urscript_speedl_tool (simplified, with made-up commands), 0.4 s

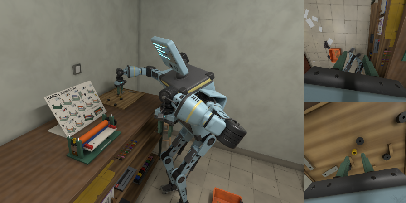R -292 643 1636, 0 100 0, -49 0 -87, 35. L 90 498 738, 0 100 0, -80 0 60, 48. Base. Camera 719, 2 41 91, 100 -5 0

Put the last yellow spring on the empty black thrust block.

right: speedl(in_tool([0.001, -0.003, 0.020, 0.00, 0.00, 0.00]), a=5)
right: rq_move(185)
left: speedl(in_tool([0.000, 0.000, 0.000, 0.00, 0.00, 0.00]), a=5)
left: rq_move(143)
set_base([0.000, 0.000, 0.000])
